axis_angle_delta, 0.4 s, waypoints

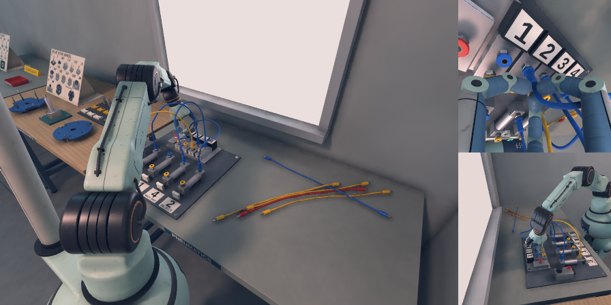R 544 315 93, 8 -37 -93, 17 -91 37, 7, tips 0 -13 131, 10 6 131, -9 6 132. Base. Camera -120 -369 693, 65 46 -60, 57 -82 -1

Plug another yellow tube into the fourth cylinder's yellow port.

position: 1.1 7.7 12.3; rotation: 0.61 -0.72 0.32 14.5; gripper: 3.1; thumb: 0.0 -1.0 0.2; index: 1.0 0.5 0.1; middle: -1.1 0.6 0.1
base: 0.0 0.0 0.0
